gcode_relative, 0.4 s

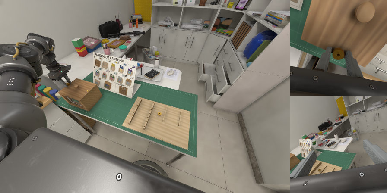R 413 -438 383, 83 56 -7, 54 -83 -15, 110. L 458 743 160, 0 0 -100, -98 -21 0, 33. Base. Head 18 49. Camera 124 24 643, 62 20 -76, 31 -95 0

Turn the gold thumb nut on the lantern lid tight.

T2 G91 G1 X-0.7 Y0.5 Z0.9 A0.0 B0.1 C0.2 S0.3
